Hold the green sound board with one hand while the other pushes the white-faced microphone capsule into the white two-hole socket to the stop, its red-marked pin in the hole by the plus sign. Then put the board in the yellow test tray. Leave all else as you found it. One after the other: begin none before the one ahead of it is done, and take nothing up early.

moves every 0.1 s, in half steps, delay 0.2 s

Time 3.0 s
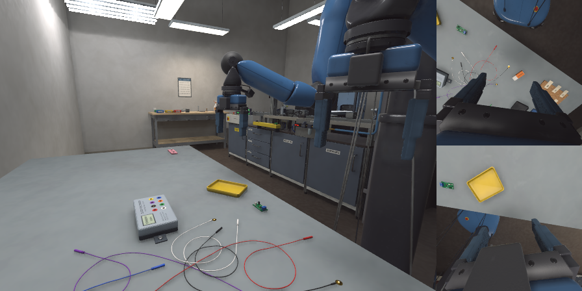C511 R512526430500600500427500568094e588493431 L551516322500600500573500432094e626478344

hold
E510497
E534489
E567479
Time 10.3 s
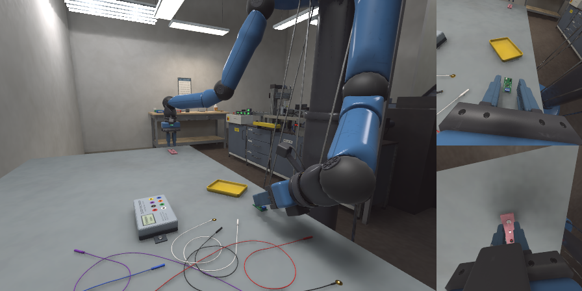C511 R436560532501600500590500544021e507484502 L529560372463552577590500544036e593492384

hold
hold
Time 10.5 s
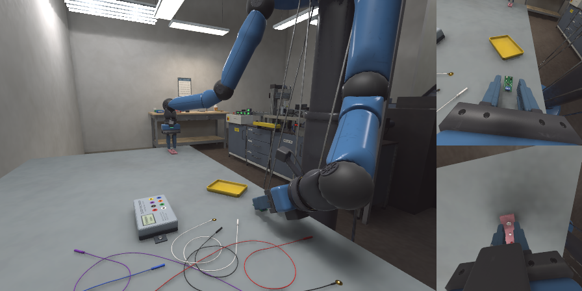C511 R436562532500600500590500544021e507484502 L529561372463552577590500544036e592492383

R500502500 L500502500
R500504500 L500506500
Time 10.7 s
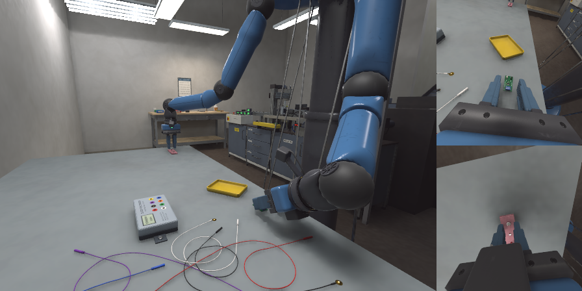C511 R436562532500600500590500544021e507484502 L529561372463552577590500544036e592492383

R500508502 L500508500
R500510502 L500508500
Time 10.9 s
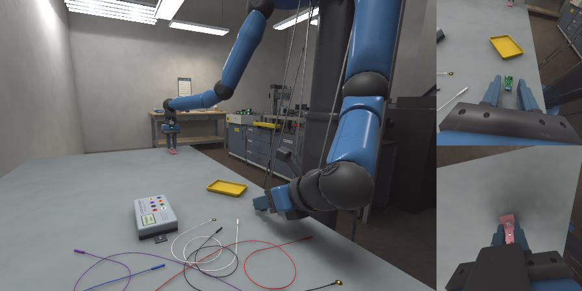C511 R436562532500600500590500544021e507484502 L529562372463552577590500544036e592492383

R500508500500502500500 L500508500
R500504500 L500506500
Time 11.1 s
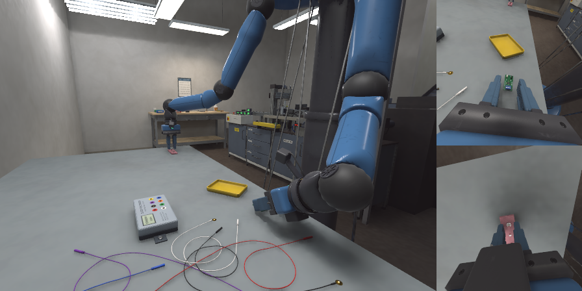C511 R436563532500600500590500544021e507484502 L529563372463552577590500544036e592492383

R500502500
hold
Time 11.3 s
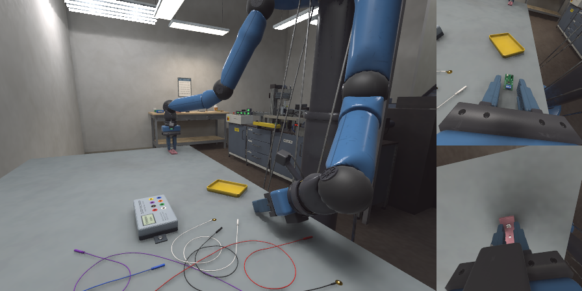C511 R436564532500600500590500544021e506484502 L529564372463552577590500544036e591492382

hold
R500500500500500500479 L500502500500500500464
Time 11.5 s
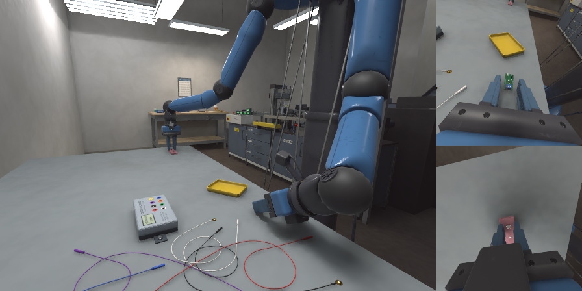C511 R436564532500600500590500544021e506484502 L529564372463552577590500544036e591492382

hold
hold
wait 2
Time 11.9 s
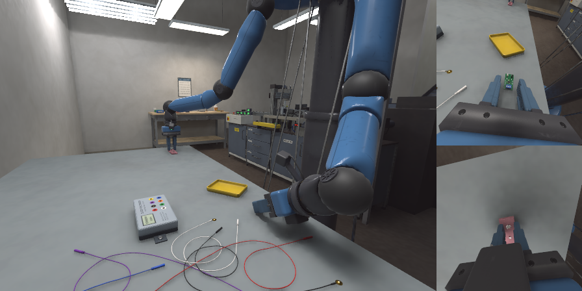C511 R436564532500600500590500544021e506484502 L529564372463552577590500544031e591492382

R500498500
hold
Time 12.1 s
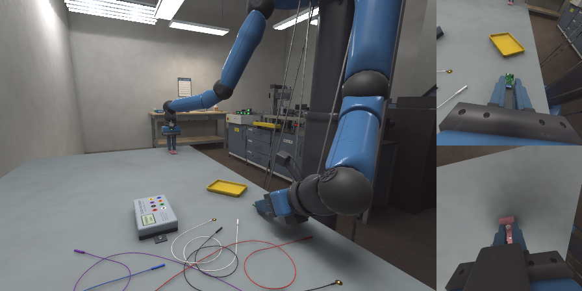C511 R436564532500600500590500544009e506484502 L529564372463552577590500543019e591492382

hold
hold
